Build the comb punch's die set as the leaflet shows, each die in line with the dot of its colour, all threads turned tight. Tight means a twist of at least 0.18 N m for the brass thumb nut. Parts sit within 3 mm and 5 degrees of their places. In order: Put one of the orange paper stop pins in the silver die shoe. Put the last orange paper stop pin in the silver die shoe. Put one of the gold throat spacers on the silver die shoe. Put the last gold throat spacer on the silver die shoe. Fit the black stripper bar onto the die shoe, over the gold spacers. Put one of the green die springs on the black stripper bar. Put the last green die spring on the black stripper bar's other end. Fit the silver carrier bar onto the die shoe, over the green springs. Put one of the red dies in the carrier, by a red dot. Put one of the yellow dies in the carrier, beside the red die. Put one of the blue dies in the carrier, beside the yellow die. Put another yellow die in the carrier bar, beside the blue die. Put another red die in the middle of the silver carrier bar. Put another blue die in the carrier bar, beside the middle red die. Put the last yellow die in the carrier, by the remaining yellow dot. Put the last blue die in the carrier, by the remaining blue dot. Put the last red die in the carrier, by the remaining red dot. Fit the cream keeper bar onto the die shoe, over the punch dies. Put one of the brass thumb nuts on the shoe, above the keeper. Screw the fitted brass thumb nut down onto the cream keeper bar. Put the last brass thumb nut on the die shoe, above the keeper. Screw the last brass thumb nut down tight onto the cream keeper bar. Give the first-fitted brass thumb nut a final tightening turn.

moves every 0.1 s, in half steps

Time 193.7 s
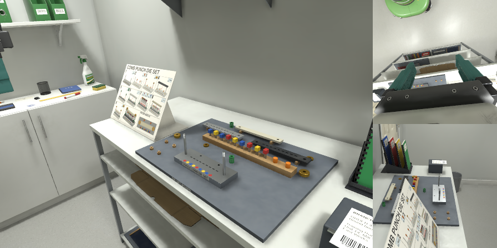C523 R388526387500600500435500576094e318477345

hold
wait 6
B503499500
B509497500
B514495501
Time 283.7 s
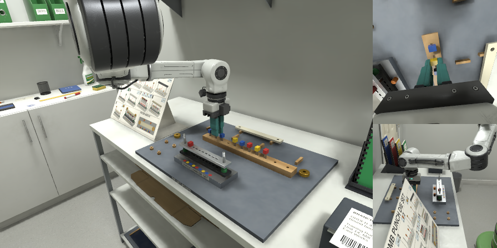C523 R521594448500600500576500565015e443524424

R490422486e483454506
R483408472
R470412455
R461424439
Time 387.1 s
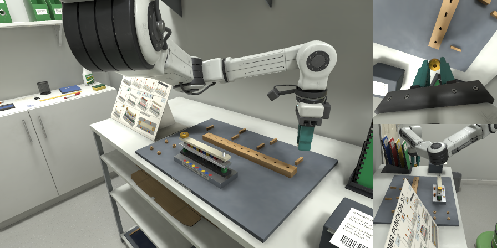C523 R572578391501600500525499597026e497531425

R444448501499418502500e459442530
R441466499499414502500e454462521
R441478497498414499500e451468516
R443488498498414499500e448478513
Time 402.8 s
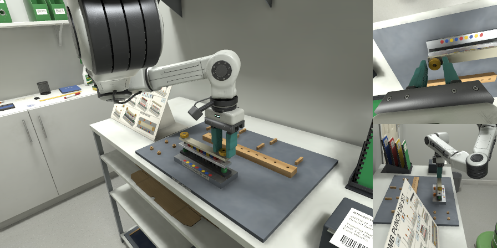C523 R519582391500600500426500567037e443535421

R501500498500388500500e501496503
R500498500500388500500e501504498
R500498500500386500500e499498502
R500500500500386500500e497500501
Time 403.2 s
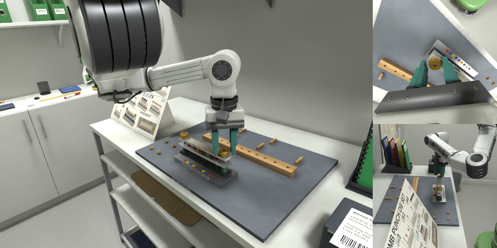C523 R519582392500600500401500489037e443535421

R500500500500388500500e500500500
R500500500501388498463e498520489
R501498498501388498500
R499500497500404500500e501548475
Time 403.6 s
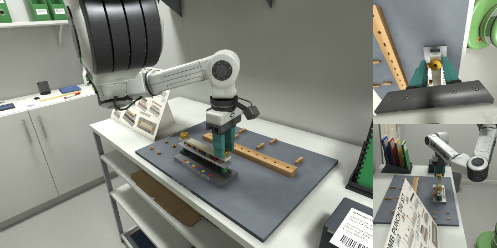C523 R519582391500600500440500420036e443539418

R498500499500480500500
R500500500500564500500e499464519
R500498500500606500500
R499498502500614500500
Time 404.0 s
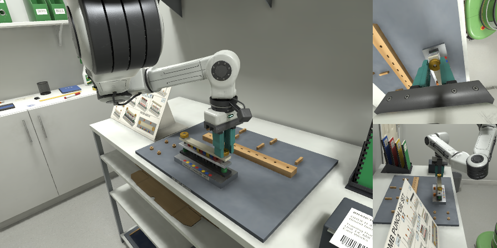C523 R519582391500600500412500453026e442536420

R499498502500614500500e506442525
R499498502502614501500
R502498501502614501500
R502498501500614500500e511444521
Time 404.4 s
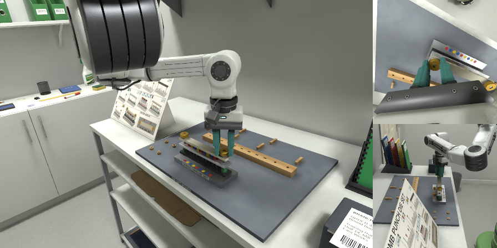C523 R519582391500600500406500534026e444525425

R502498501500616500500
R501498503500616500500
R502498501501614498500
R502498501501614498500e508472507
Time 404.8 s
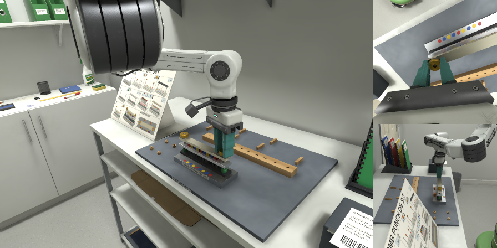C523 R519582391500600500462500593026e445515428

R502498501501614498500e503486503
R502498501500614500500e504498501
R502498501500614500500e504498501
R502498501501614498500e496504499
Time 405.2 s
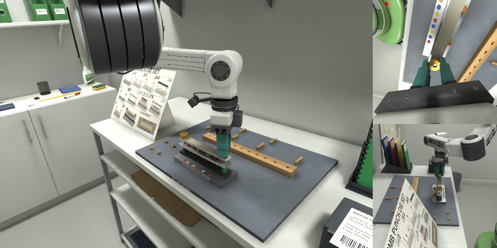C523 R519582391499600500543501590026e446513429

R500498500501616498500e496500499
R500498500501614498500e502490501
R500498500500612500500e502496501
R500498500500612500500e502498501
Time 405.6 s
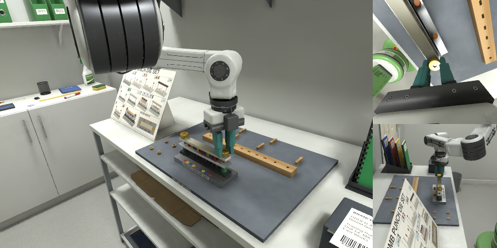C523 R519582391500600500596500527025e446513428

R502498501500612500500e504496501
R502498501500614500500e501494503
R502498501500614500500e501494503
R500498500500612500500e502496501
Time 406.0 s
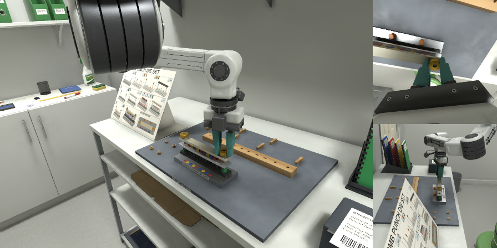C523 R519582391500600500584500446025e446512429

R500498500500612500500e500500500
R500498500500612500512e498502499
R502498501500612500500e500502500
R502498501500604500500e500502500
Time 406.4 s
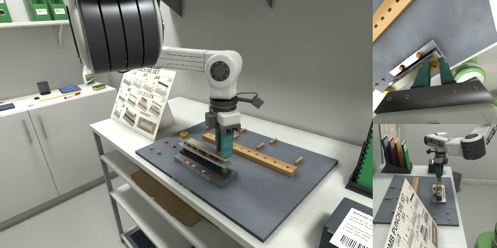C523 R519583391500600500517500402025e446512429

R502498501500566500500
R500500500500524500500
R498500499500504500500
hold
hold
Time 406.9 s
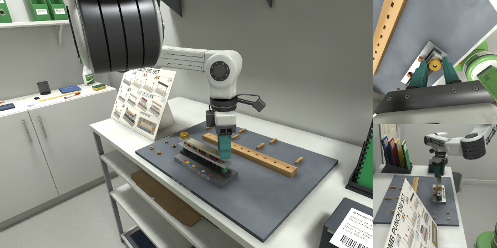C523 R519582391500600500498500400037e446512429

hold
R500500500500456500500
R500500500500414500500
R500500500500396500500e488550485
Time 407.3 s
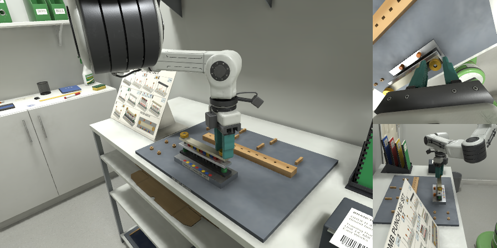C523 R519582392500600500538500407037e445516428

R501500498500396500500
R500500500500396500500
R500500500500396500500
R500498500500396500500
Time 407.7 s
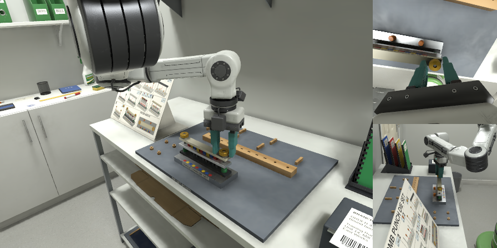C523 R519582391500600500592500461037e443526424

R501498498500396500500
R500500500502394501500e502518494
R500500500502394501500e504492506
R500500500500396500500e501494503
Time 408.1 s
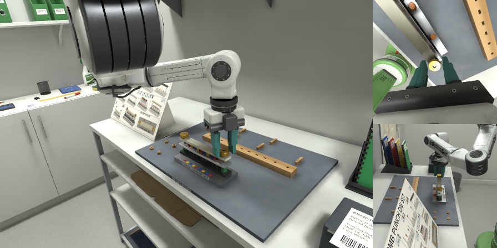C523 R519582392500600500593500537037e443530422

R499500497498396499500e500498500
R500500500500396500500e501504498
R500498500500396500500e500500500
R501498498500396500500e500502500
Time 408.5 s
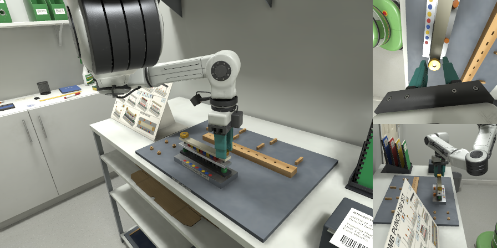C523 R519582392500600500540500592037e443531422

R498500499500394500500e501494503
R500500500500394500500e501504498
R500500500500396500500e502498501
R500500500500396500500e501506498
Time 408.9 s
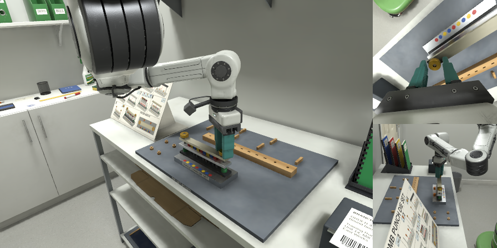C523 R519582392500600501464499593037e443531422

R500500500500396500500e499498502
R501500498498394499500e500500500
R500498500500396500500e501494503
R500498500500396500500e499504497
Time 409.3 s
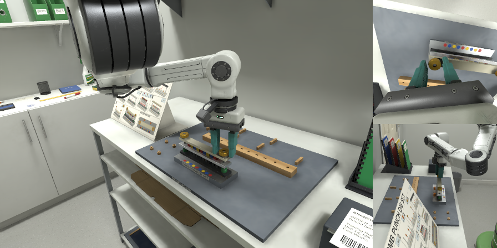C523 R519582392500600500409500541037e443531422

R500498500500396500500e498500499
R500500500500394500500e499506497
R500500500500394500500e500500500
R501500498500396500500
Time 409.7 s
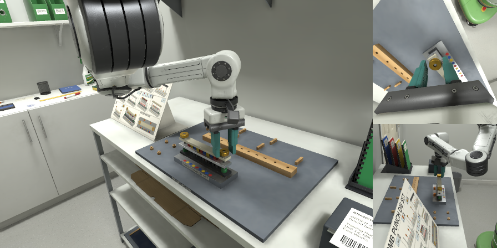C523 R519582392500600500407500464037e443531422

R500500500500396500463e497536484
R500500500501396498500
R498498499500410500500
R500498500500484500500e501504498
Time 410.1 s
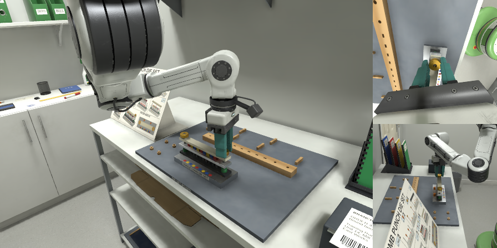C523 R519582391500600499448500415026e442541417

R500500500502566501500
R499500502502606501500
R500500500500614500500e503442527
R499500502500614500500
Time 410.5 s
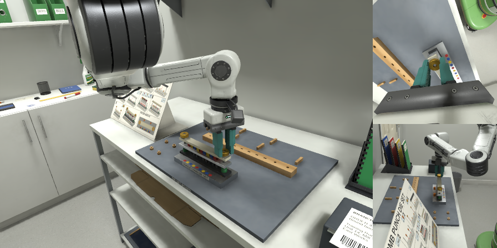C523 R519582391500600500404500472025e443531422

R500500500500614500500
R502500501500614500500e511446521
R502500501500614500500
R501500503500612500500
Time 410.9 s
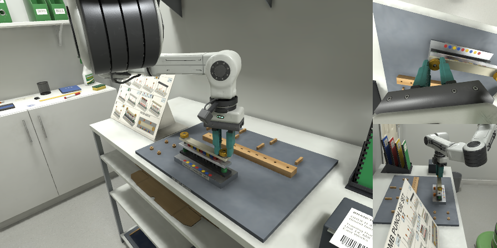C523 R519582391500600499415500553025e444520426

R501500503501612498500e512450513
R502500501501614498500e508458512
R502500501501614498500e503488503
R502500501501612498500e503500499
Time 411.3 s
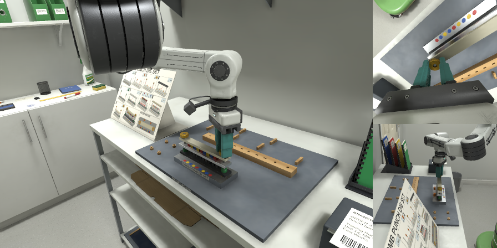C523 R519582391500600500483500599025e446513428

R502500501501612498500e499506497
R502500501501614498500
R502500501501614498500e498500499
R502500501500612500500e499498502
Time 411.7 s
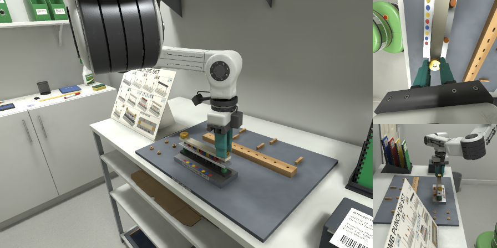C523 R519582391500600500562500578025e446512429

R502500501500612500500e499512497
R502500501500612500500
R502500501500612500500e501494503
R500500500500612500500e498502499
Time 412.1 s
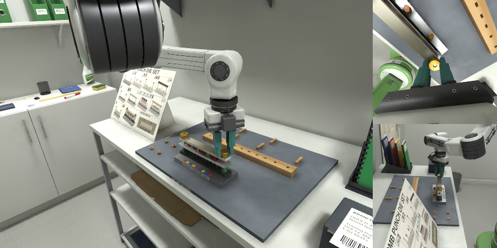C523 R519582391500600500600500507025e447512429

R500500500500612500500e498502499
R500500500500614500500e500498500
R500500500500614500500e500500500
R500500500500612500500e498502499
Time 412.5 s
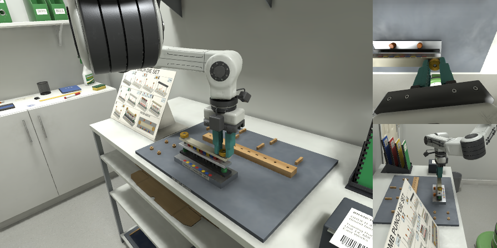C523 R519583391500600500571500430025e446512429

R500500500500612500512e498502499
R500500500500612500500e496504499
R500500500500604500500
R500500500500566500500
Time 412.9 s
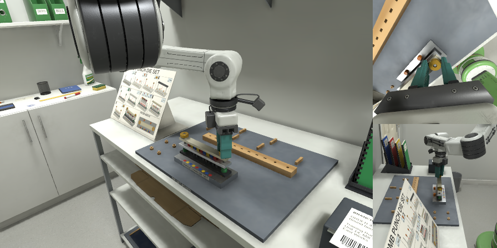C523 R519583391500600500502500400035e446511429

hold
R500500500500504500500
hold
hold
hold
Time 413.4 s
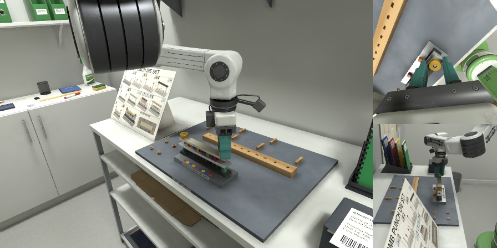C523 R519583391500600500497500400037e447510429

R500500500500454500500
R500500500500406500500e487544489
R500500500500388500500
R501498498500388500500
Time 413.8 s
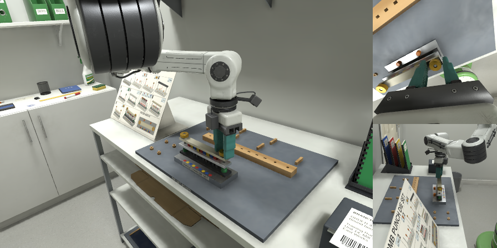C523 R519583392500600500550500413037e445517427

R501498498500388500500
R500500500500388500500
R500500500500388500500
R500500500500388500500
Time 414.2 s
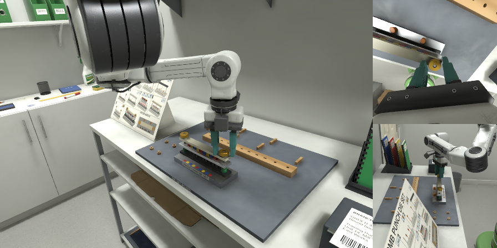C523 R519583391500600500598500479037e443528423

R500500500500388500500
R498500499500388500500e497534484
R500500500502388501500e503520492
R500500500499388502500e504502501
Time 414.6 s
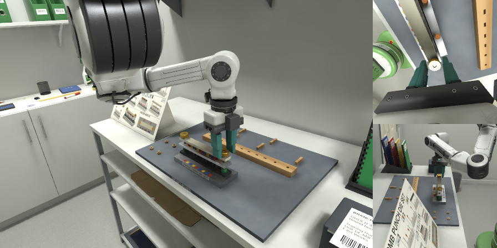C523 R519583392500600500581500559037e442536420

R501500498500388500500e502502501
R498498499500388500500e498500499
R500498500500388500500e500498500
R500500500500388500500e501496503
